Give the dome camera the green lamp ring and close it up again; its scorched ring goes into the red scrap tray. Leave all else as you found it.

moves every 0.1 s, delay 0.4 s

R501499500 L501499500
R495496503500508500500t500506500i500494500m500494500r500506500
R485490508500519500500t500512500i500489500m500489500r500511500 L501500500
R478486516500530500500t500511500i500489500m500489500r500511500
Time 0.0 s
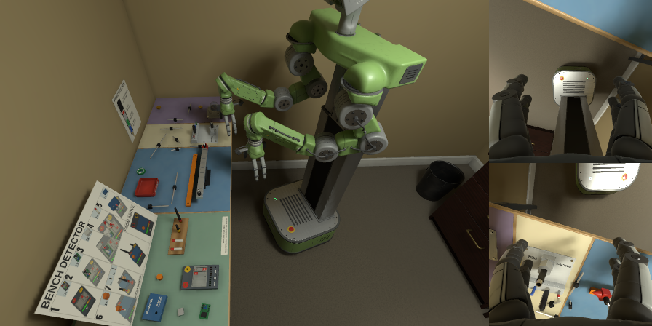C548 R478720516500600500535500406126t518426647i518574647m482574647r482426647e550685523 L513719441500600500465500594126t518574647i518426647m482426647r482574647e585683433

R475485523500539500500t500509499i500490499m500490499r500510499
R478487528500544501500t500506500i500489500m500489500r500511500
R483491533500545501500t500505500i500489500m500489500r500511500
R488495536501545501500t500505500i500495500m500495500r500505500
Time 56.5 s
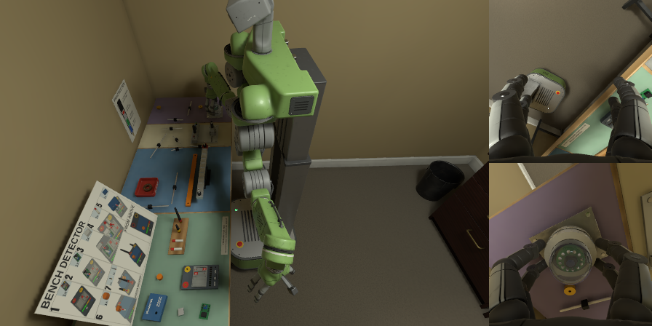C548 R453737578500600500471500404076t518454646i518546646m482545646r482454646e491688513 L524719315500600500417500444126t518574647i518426647m482426647r482574647e512682386

R501501500500445500500e501499499
R501500500500445501500e500502500
R500499500500445501500
R500499500500448500500t500503500i500497500m500497500r500503500e500501500 Le500499500
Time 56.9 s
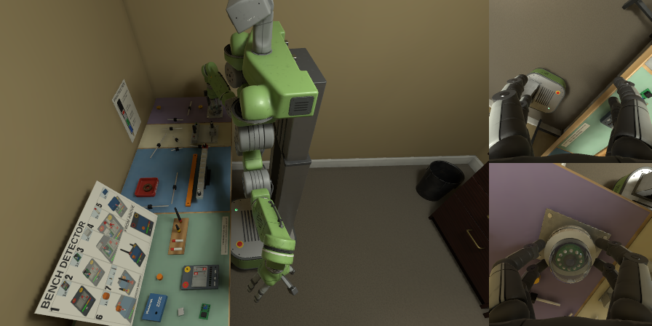C548 R453736578500600500551500414076t518454646i518546646m482545646r482454646e491688513 L524719315500600500418500443126t518574647i518426647m482426647r482574647e512682386

R501500500500463500500t500509500i500491500m500491500r500509500
R500500501500479500500t500504500i500496500m500497500r500504500
R500500500500491500500t500507500i500490500m500490500r500510500
Rt500516498i500477496m500476496r500523496
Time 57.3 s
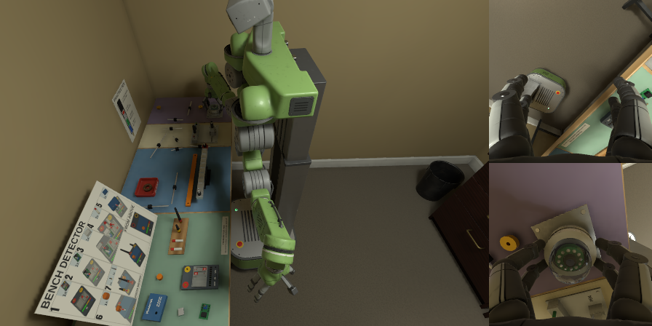C548 R453737578500600500598500480076t518454646i518546646m482545646r482454646e491687513 L524719315500600500417500444126t518574647i518426647m482426647r482574647e512682386

Rt500525495i500465491m500464491r500535491
Ri500466492r500533492
R500500500500502500500
R501500500500511500500
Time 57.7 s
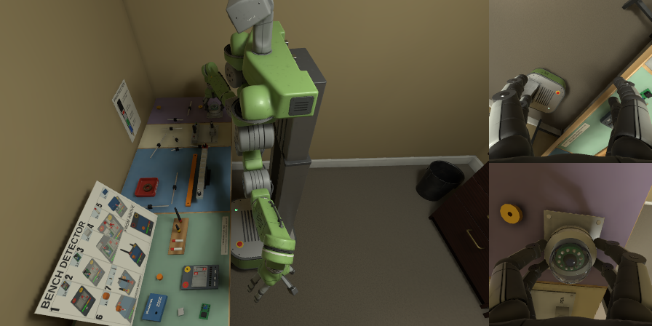C548 R453736578500600500598500518069t519458646i518542646m482542646r482458646e491688513 L524719315500600500418500443126t518574647i518426647m482426647r482574647e512682386

R501500500500523500500
R500500500500536500500
R500500500500546500500
R501500500500550500500
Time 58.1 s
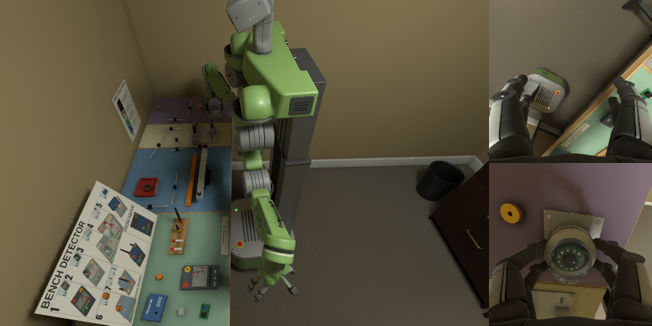C548 R453737578500600500599500517065t519459646i518541646m482541646r482460646e491688513 L524719315500600500417500443126t518574647i518426647m482426647r482574647e512682386

R501500500500551500500
R500500500500551500500
R501500500500551500500
R501500500500551500500
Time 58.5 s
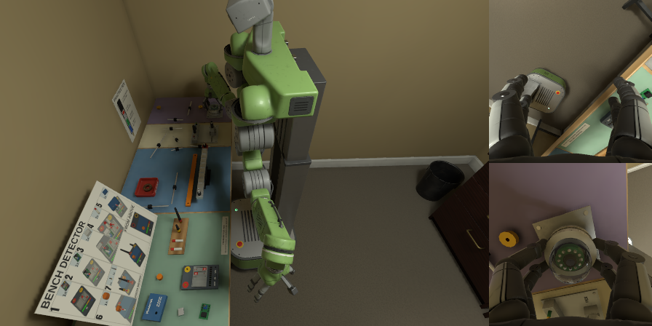C548 R453737578500600500594500467065t519459646i518541646m482541646r482460646e491691513 L524719315500600500417500443126t518574647i518426647m482426647r482574647e512682386

R501500500500551500500
R501500500500551500500e499503501
R501500500499551500500e500499501
R501500500500551500500e500498500
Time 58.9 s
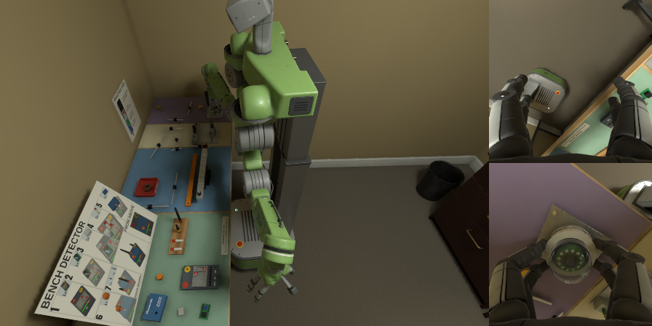C548 R453737578500600500545500411065t519459646i518540646m482540646r482460646e490695514 L524719315500600500417500443126t518574647i518426647m482426647r482574647e512682386

R501500500500551500500e500499499
R501500500500551500500
R501500500500551500500e500502500
R501500499500551500500e501499499
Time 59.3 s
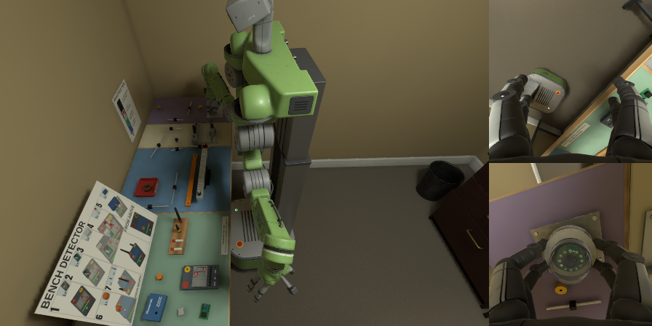C548 R453737578500600500470500405065t519459646i518540646m482541646r482460646e490697515 L524719315500600500418500443126t518574647i518426647m482426647r482574647e512682386

R501500499500551500500e501500499
R501500499500551500500e500501499
R501500499500550500500e501499499
R501500499500543500500
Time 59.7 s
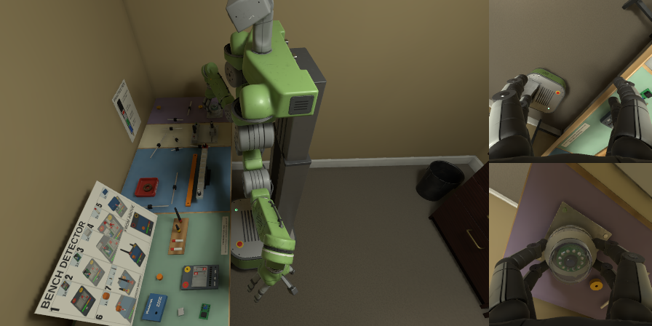C548 R453737578500600500412500452065t519459646i518540646m482541646r482460646e490697515 L524719315500600500417500444126t518574647i518426647m482426647r482574647e512682386

R500500499500535501500
R500500499500527501500
R500500499500520500500
R500500500500516500500
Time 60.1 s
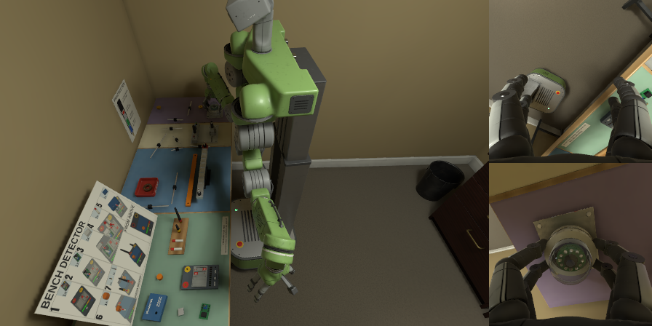C548 R453737578500600500404500526065t519459646i518541646m482541646r482460646e490697515 L524719315500600500417500444126t518574647i518426647m482426647r482574647e512682386

R500500500500516500500
R500500499500517500500
R500500499500517500500
R500500500500516500500
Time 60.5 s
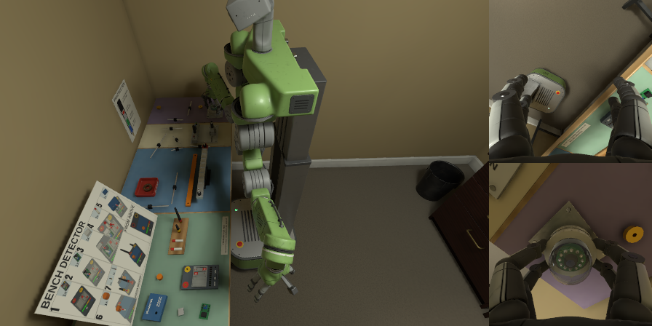C548 R453737578500600500423500564065t519459646i518541646m482541646r482460646e490699515 L524719315500600500417500444126t518574647i518426647m482426647r482574647e512682386

R500500500500516500500
R500500499500517500500
R500500499500517500500
R500500500500514500500
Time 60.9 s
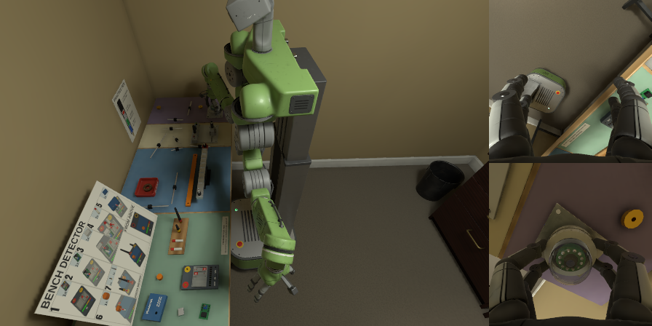C548 R453737578500600500442500581065t519459646i518541646m482541646r482460646e490700516 L524719315500600500417500444126t518574647i518426647m482426647r482574647e512682386

R500500500500496500500
Ri501467492m501466492r501533492
Ri501467492m501466492r501533492
Ri501467492m501466492r501533492
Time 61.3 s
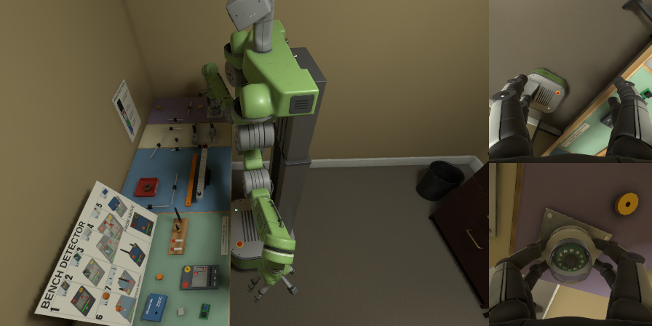C548 R453737578500600500461500592065t519459646i518541646m482541646r482460646e489701516 L524719315500600500417500443126t518574647i518426647m482426647r482574647e512682386

Ri501467492m501466491r501533492
Rt499514498i501479497m501479497r501520497
Rt500502500i500496500m500496500r500504500
Rt500499500i500501500m500501500r500499500
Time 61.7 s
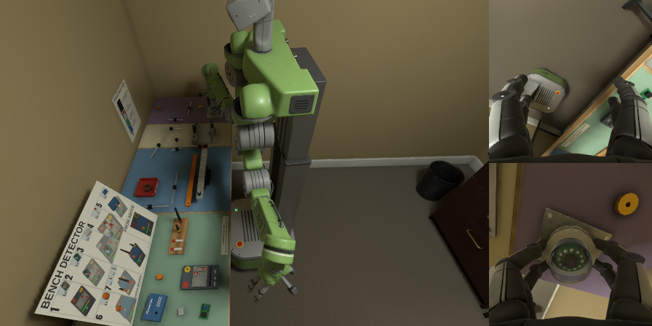C548 R453737578500600500459500591065t520460646i518541646m482540646r482460646e489701516 L524719315500600500417500444126t518574647i518426647m482426647r482574647e512682386

R500500500500498500500t500499500i500501500m500501500r500499500
R500495500t500499500i500501500m500501500r500499500
R500483500t500498500i500502500m500502500r500498500
R500470500500500500500t500493500i500507500m500507500r500493500
R499461500t499494500i500506500r500494500
R493457500m500504500
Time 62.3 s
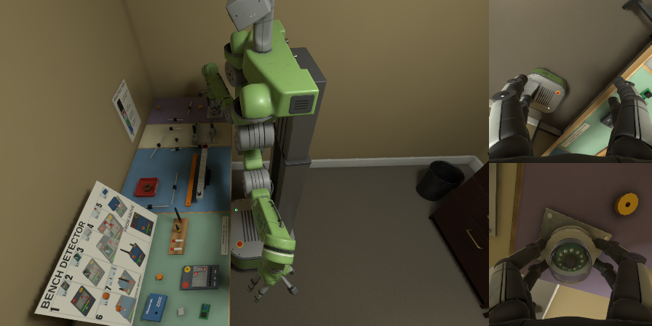C548 R453737578500600500458500591069t520457646i518543646m482543646r482457646e489701516 L524719315500600500417500443126t518574647i518426647m482426647r482574647e512682386

R482460502
R472467504
R464476505
R462482505
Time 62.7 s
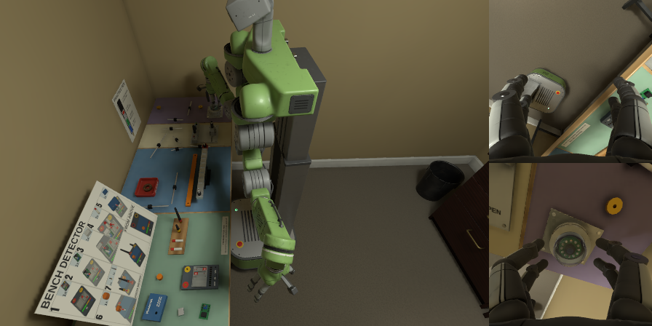C548 R453726578500600500458500591080t519452646i518548646m482548646r482452646e489691517 L524719315500600500417500443126t518574647i518426647m482426647r482574647e512682387

R469487504
R479492502
R491496501
R499498500
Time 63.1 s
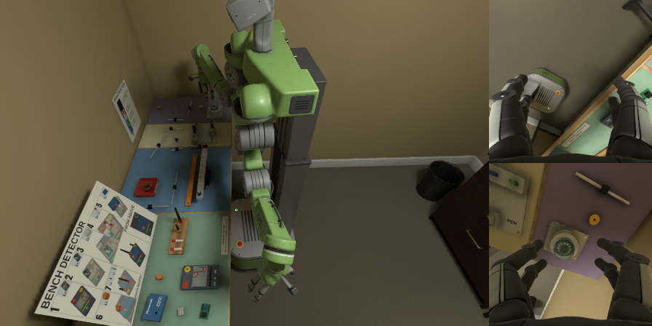C548 R442711579501600500458500591082t519451646i518549646m482549646r482451646e483676521 L524719315500600500417500443126t518574647i518426647m482426647r482574647e512682386

hold
hold
hold
hold
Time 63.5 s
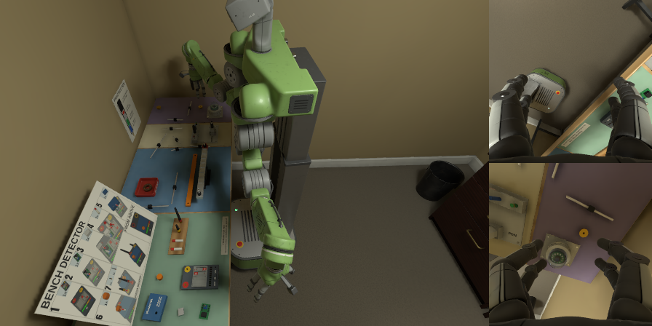C548 R432708580501600500458501591082t519451646i518549646m482549646r482451646e477672525 L524719315500600500417500444126t518574647i518426647m482426647r482574647e512682386

hold
hold
hold
hold
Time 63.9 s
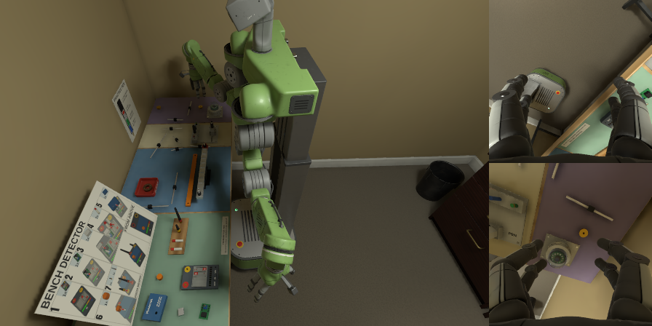C548 R432707580500600500458500591082t519451646i518549646m482549646r482451646e478673525 L524719315500600500417500444126t518574647i518426647m482426647r482574647e512682386

hold
hold
hold
hold
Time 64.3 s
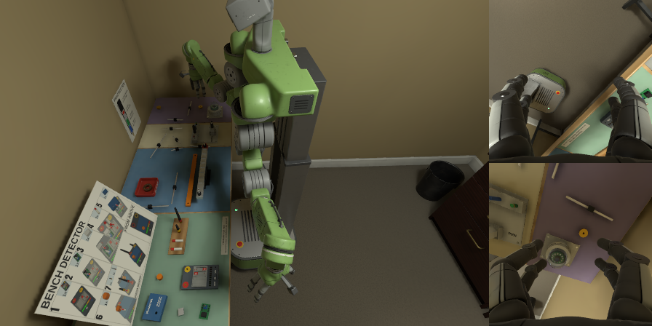C548 R432708580500600500458500591082t519451646i518549646m482549646r482451646e478673525 L524719315500600500417500443126t518574647i518426647m482426647r482574647e512682386

hold
hold
hold
hold
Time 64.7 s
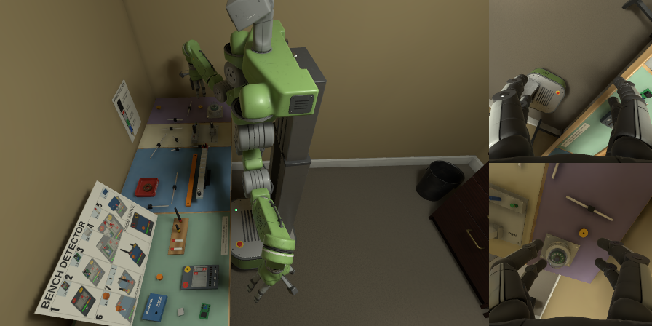C548 R432708580500600500458500591082t519451646i518549646m482549646r482451646e478673525 L524719315500600500417500443126t518574647i518426647m482426647r482574647e512682386

done
